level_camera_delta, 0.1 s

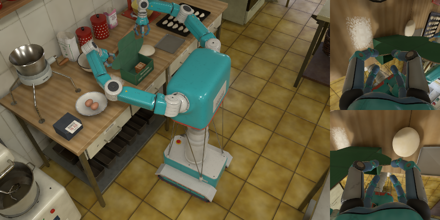R -188 1232 1733, -10 98 -15, 98 12 17, 40, tips 0 -27 124, 27 0 123, 0 26 123, -26 0 123. L -375 1230 1466, 33 81 48, -25 -42 87, 42, tips 0 28 123, 28 0 123, 0 -28 123, -28 0 124. Base. Camera 1446, -2 76 65, 100 3 0

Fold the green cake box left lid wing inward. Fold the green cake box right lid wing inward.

R498501500500500500502t500499500i501500500m500501500r498500500 L498501501500500501499t500500500i500500500m500500500r500500500 B500500500
